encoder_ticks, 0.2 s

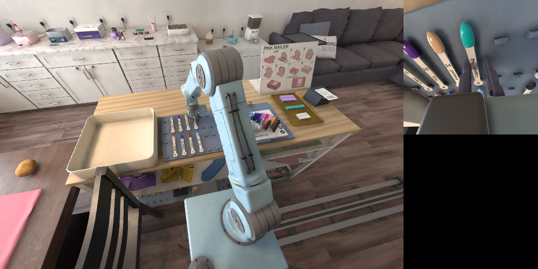R joints -13 38 -2 98 -12 51 -4, 580 103 32, -1 0 -100, 1 -100 0, 22. Torso joints 427. Camera 14 169 608, 61 -13 -78, -20 -98 0
1903,2483,2024,3169,1917,2628,1999,22,427

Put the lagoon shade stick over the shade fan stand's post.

1904,2483,2025,3168,1916,2628,1996,1,427
